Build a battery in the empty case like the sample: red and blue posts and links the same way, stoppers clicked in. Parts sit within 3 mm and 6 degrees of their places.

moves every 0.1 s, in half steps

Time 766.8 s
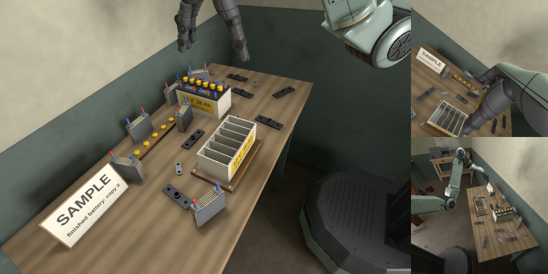C544 R495548363500600500415500552115t519487648i527625649m505626650r484626645e580552368

hold
Rm500498500
Ri497500500m500477498r500488501
Ri495500500m501448482r500451492
Ri493500499m502437455r502430465
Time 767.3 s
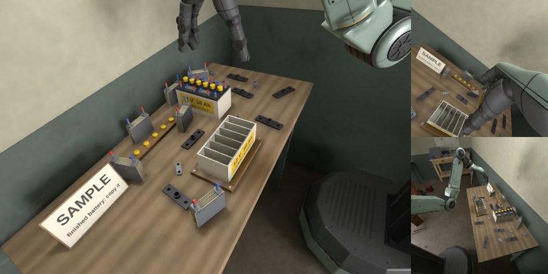C544 R495548363500600500415500552105t519487648i524625649m505597645r484605646e580552368

Rm502455450r503442438
Rm502481466r503474446
Rm501496487
Rm500499493r500500492
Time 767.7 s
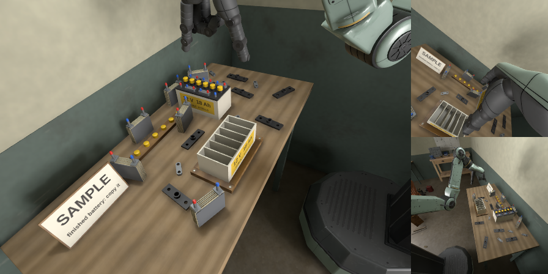C544 R495548363500600500415500552081t520487647i520621650m508553595r486548582e580552368

Ri500501500m500500494
R500504492500494500500t500503501i500497500
R496514481500484500500t500507501i500493500
R492534463500470500500t500510501i500491500
